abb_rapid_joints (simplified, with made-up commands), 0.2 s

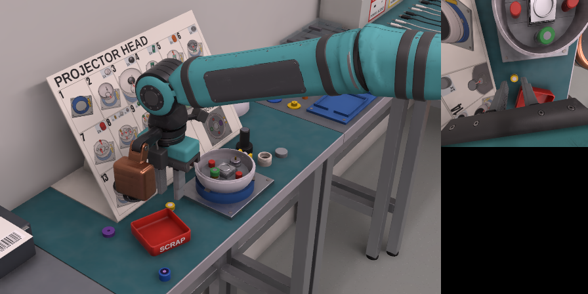R joints -15 7 104 0 69 -88, 688 170 47, 0 0 -100, -97 -23 0, 28. Camera -72 837 803, 57 -61 -55, -73 -69 1
MoveAbsJ [-15.2,7.0,103.6,-0.2,69.2,-88.2], v10, fine, tool0;
g_MoveTo 27.7;

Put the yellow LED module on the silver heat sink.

MoveAbsJ [-15.3,7.4,104.4,0.0,67.8,-88.6], v60, fine, tool0;
